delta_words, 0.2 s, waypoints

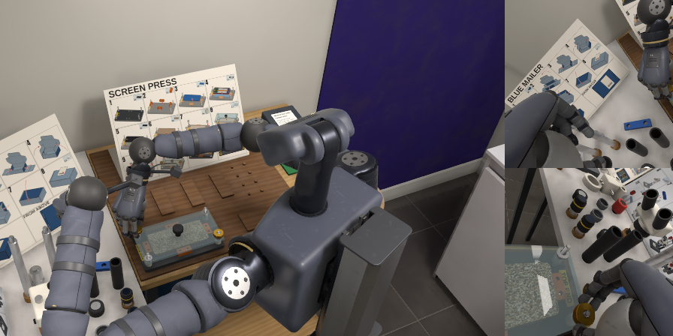R -225 1244 1057, 1 100 1, -28 1 -96, 21, tips 15 28 124, 23 64 125, 6 64 125, -10 40 62, -21 39 56. L -287 990 845, 1 100 0, 54 0 -84, 14, tips 15 -27 124, 15 -67 125, 6 -43 74, -10 -40 66, -21 -39 60. Base. Camera 1311, 5 68 73, 100 -7 0

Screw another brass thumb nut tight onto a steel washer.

R right 1 cw 22 close 15t501508498i500496499m500498499r500500497l501500499 L right 1 away 1 tipaway 0t500500500i500500500m500500500l501500500 B500500500
